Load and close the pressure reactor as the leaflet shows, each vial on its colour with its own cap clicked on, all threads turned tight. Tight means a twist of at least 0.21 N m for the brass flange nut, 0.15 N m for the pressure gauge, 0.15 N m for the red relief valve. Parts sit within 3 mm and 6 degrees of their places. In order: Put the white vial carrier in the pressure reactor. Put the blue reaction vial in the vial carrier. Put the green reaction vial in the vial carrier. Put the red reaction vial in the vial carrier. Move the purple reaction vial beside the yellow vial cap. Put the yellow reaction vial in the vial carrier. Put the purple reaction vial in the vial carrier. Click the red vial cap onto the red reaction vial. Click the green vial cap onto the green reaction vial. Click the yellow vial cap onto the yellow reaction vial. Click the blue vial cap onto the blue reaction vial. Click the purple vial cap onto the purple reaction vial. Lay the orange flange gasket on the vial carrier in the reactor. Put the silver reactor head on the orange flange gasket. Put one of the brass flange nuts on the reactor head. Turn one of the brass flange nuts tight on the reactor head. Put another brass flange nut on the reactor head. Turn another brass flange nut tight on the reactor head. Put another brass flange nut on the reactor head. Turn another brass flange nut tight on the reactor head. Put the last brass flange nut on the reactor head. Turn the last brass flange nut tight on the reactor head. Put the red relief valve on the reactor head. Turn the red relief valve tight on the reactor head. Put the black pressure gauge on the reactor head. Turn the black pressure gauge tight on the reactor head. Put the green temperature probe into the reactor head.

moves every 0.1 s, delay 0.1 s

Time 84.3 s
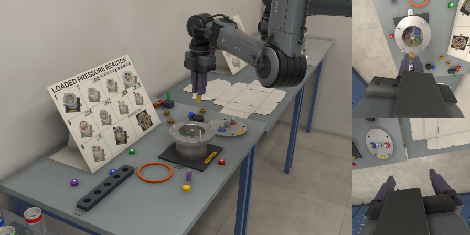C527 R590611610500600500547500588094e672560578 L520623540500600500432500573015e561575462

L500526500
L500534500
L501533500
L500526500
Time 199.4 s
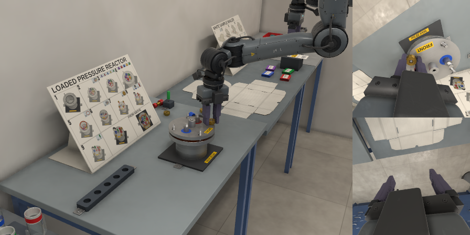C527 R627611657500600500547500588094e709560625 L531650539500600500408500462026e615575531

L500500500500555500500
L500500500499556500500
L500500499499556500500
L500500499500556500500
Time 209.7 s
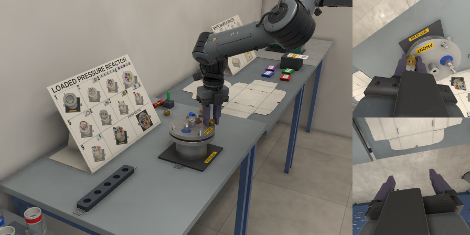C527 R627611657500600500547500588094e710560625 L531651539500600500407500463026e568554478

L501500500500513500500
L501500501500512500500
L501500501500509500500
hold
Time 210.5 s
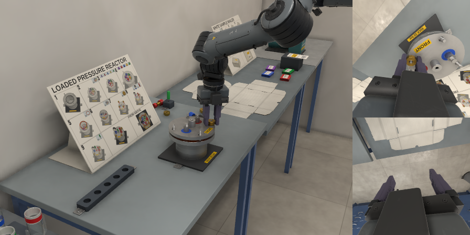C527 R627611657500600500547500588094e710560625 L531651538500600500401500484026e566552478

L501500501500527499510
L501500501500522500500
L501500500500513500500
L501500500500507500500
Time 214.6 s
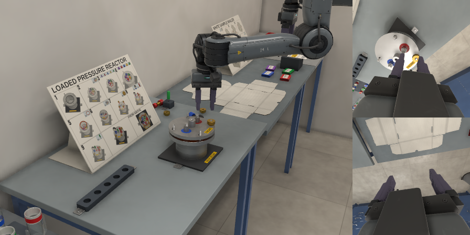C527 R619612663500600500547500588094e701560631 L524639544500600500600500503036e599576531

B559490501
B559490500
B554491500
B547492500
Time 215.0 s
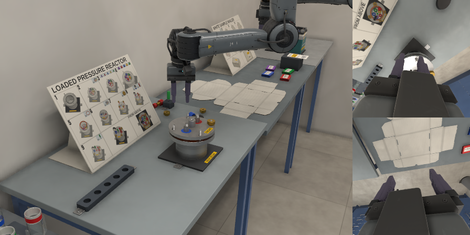C527 R601611677500600500547500588094e681560647 L505639558500600500600500503036e579576547

B537494500
B524496500
B510498501
hold
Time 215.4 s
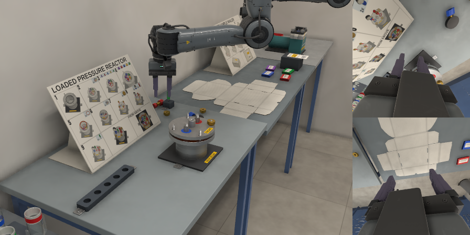C527 R584611690500600500547500588094e667560658 L488639571500600500600500503036e565576558

L502500499
hold
hold
hold
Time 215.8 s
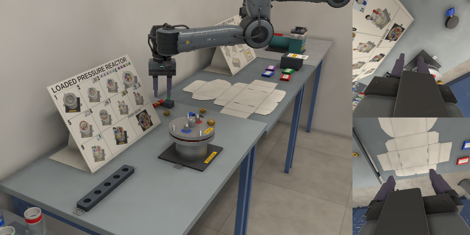C527 R584611690500600500546500589094e667560658 L489639571500600500600500503036e565576558

L498498505499491500504
L494494512499480501500e505500500
L490490521498467502500
L488488527498456503500
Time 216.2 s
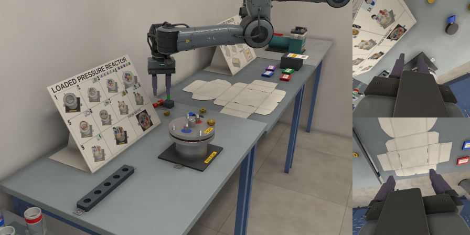C527 R584611690500600500546500589094e667560658 L488637573500600499598500518036e566576558

L486486531498450504500
L486485531498449505500
L486485531499449505500
L486486531499448506500
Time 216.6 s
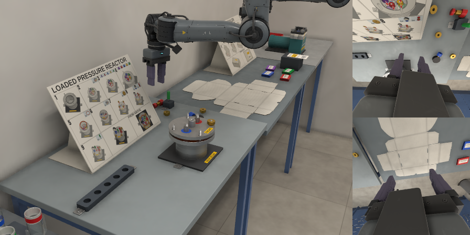C527 R584611690500600500546500589094e667560658 L482631586497600494561507579040e563576556

L486486532499448506500
L486487531500449507500
L486492532501449508500
L486499531501449508500
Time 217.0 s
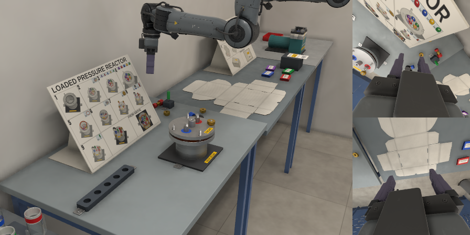C527 R584611690500600500546500589094e667560658 L476625601494599489486510598040e552576555

L486510530501450509500
L487521528501454509500
L492532519501469506500
L496539510501484504500
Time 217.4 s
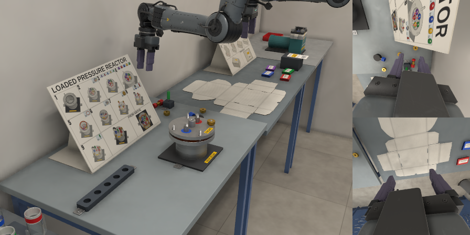C527 R584611690500600500546500589094e667560658 L469630614491598484421503561040e538573558

L499542503501493502500
L500543501
L500543501e495498508
L500542500
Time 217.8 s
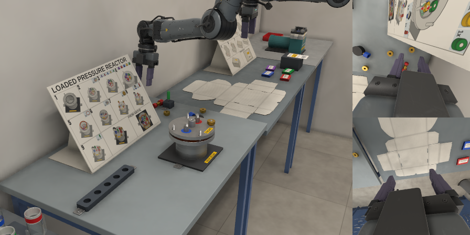C527 R584611690500600500546500589094e667560658 L468648616491598483412500548040e535572563

L500538500
L501533501
L500524500
L500516500
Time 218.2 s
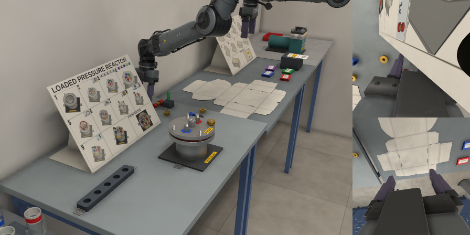C527 R584611690500600500546500589094e667560658 L468663617491598483413500548040e531570569

L500509500
L500505500
hold
hold
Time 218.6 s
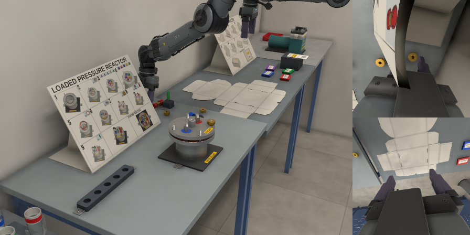C527 R584611690500600500546500589094e667560658 L468670617491598483413500549040e530569572

hold
hold
hold
L500500499
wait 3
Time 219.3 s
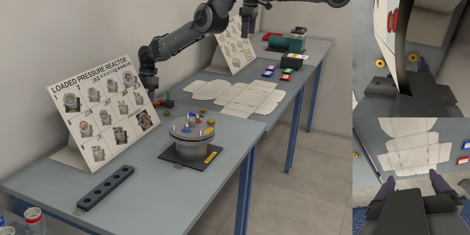C527 R584611690500600500546500589094e667560658 L468670616491598483413500549040e530569572

L498506502
L496512503
L496512503
L498510501
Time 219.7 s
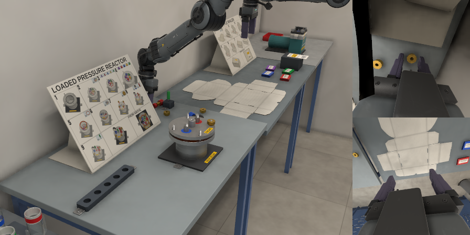C527 R584611690500600500547500589094e667560658 L468673617491598483413500549040e528568575

L500507500
L500504501
hold
hold
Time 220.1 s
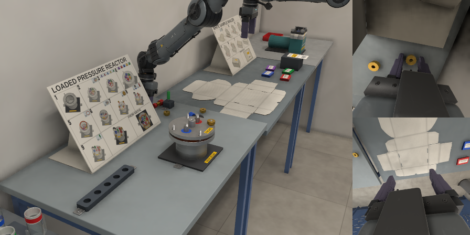C527 R584611690500600500546500589094e667560658 L467676617491598483413500549040e525566579

L500500499500500500460
hold
L500500500
hold
hold
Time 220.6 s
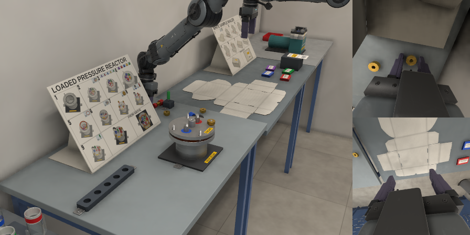C527 R584611690500600500546500589094e667560658 L467676617491598483413500549033e525566579

hold
hold
hold
L500491500
L500480500
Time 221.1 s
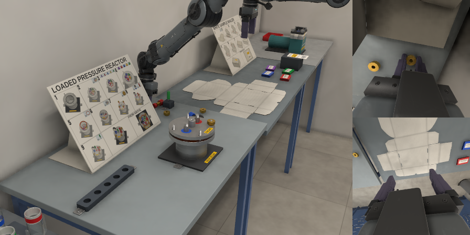C527 R584611690500600500546500589094e667560658 L467676617491598483413500549027e525565579

L501466499
L500453500
L500444500
L500439500
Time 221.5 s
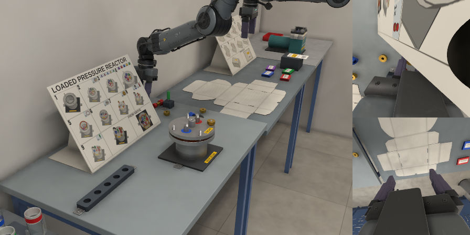C527 R584611690500600500546500589094e667560658 L467659617490598484413500549027e532571569

L500438499
L500438498500499500500
L501438494500496500500
L504441489501491499500e504501492
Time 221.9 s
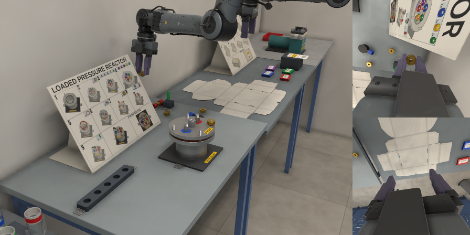C527 R584611690500600500546500589094e667560658 L467631616490598484412499548027e535573561

L507451482502486500500e508502491
L509464474503481500500
L513486462504472500500
L517506453504464500500
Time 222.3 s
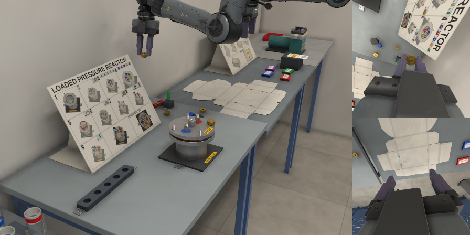C527 R584611690500600500546500589094e667560658 L471611607494599487403497524027e539574555

L520517447504460500500
L520520445504459499500
L520520445503458498500
L520520446502458498500
